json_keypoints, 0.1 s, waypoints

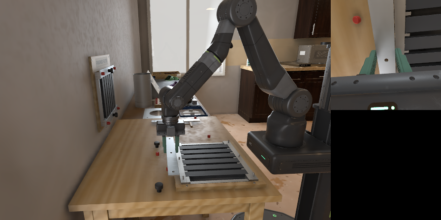R 558 48 60, 0 0 -100, -100 0 0, 37. Base. Camera 591 824 464, -2 -96 -29, -100 3 -3
{"arm": {"points": [557.8, 47.9, 180.2, 586.8, 47.9, 60.2, 529.4, 47.6, 60.1]}, "base": [0.0, 0.0, 0.000]}

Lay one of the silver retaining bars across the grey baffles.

{"arm": {"points": [544.1, 47.3, 178.4, 568.3, 47.4, 58.5, 520.9, 46.9, 58.4]}, "base": [0.4, -0.7, 0.000]}
